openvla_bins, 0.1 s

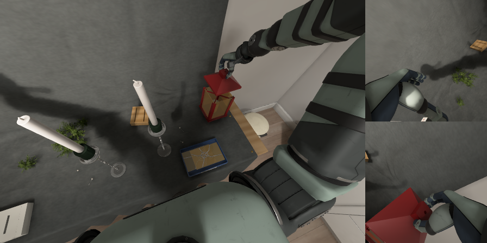R 184 -210 598, -1 53 85, -35 -80 50, 31, tips 13 18 104, 20 62 105, 6 62 105, -9 36 47. L -643 10 186, 0 51 86, 15 85 -51, 81, tips 13 10 103, 18 -89 104, 3 -90 105, -11 -90 102. Base. Head -20 59. Camera 685, 0 -51 -86

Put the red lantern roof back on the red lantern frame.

128 131 135 128 128 128 51 128 128 128 128 128 128 128 128 128 128 128 128 128 128 128 128 128 128 255 128 128 128 128 128 128 128 128 128 128 128 128 128 128 128 128 128
